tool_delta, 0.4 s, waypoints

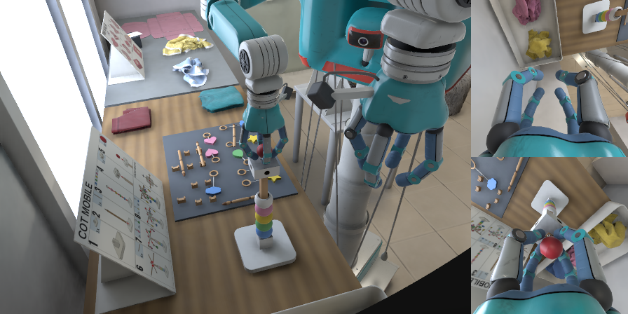R 34 448 573, 0 100 0, 12 0 -99, 23, tips 0 -18 123, 18 0 123, 0 18 122, -17 0 123. L 165 276 313, 0 100 0, -73 0 68, 30, tips 0 22 123, 22 0 123, 0 -22 123, -22 0 123. Base. Camera 771, -4 62 78, 100 6 0

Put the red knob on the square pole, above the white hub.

R500500500500500500483t500508497i490500496m500491496r509500496 L500500500500500500501i500500500m500500500r500500500 B500500500
